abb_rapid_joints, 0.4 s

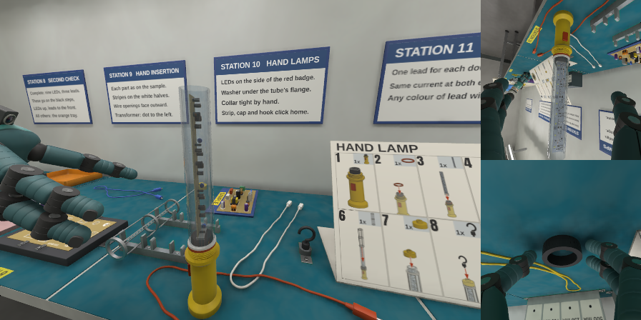R joints 45 110 -86 101 60 -17 -22, 339 -649 22, 42 -23 -88, 50 87 1, 63, tips 0 -40 146, 12 39 147, -12 41 147. L joints 68 95 -73 128 -35 21 24, 397 155 209, 28 -82 -50, 95 32 0, 126, tips 0 75 146, 12 -74 147, -12 -74 147. Torso joints 476. Base. Camera 201 -1 284, 98 -1 -20, -1 -100 0
T_ROB_R: MoveAbsJ [44.9,109.5,-86.4,101.4,60.1,-16.5,-22.0], vmax, fine, tool0;
T_ROB_R: g_MoveTo 63.1;
T_ROB_R: Set_thumb [0.0,-40.4,145.8];
T_ROB_R: Set_index [11.5,39.0,146.8];
T_ROB_R: Set_middle [-11.5,40.7,146.6];
T_ROB_L: MoveAbsJ [68.1,95.3,-73.0,128.5,-35.2,21.3,23.7], vmax, fine, tool0;
T_ROB_L: g_MoveTo 126.1;
T_ROB_L: Set_thumb [0.0,75.4,146.0];
T_ROB_L: Set_index [11.5,-74.4,146.9];
T_ROB_L: Set_middle [-11.5,-73.9,146.7];
Set_torso [476.4];
Set_base [0.0,0.0,0.0];

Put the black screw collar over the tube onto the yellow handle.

T_ROB_R: MoveAbsJ [45.2,109.1,-86.4,101.0,61.7,-17.4,-23.5], vmax, fine, tool0;
T_ROB_R: g_MoveTo 58.6;
T_ROB_R: Set_thumb [0.0,-37.4,145.9];
T_ROB_R: Set_index [11.5,35.6,146.7];
T_ROB_R: Set_middle [-11.5,36.5,146.6];
T_ROB_L: MoveAbsJ [68.2,95.3,-73.0,128.5,-35.2,21.2,23.8], vmax, fine, tool0;
T_ROB_L: Set_thumb [0.0,74.5,146.1];
T_ROB_L: Set_index [11.5,-74.3,147.0];
T_ROB_L: Set_middle [-11.5,-74.0,146.9];
Set_base [0.1,0.1,0.0];
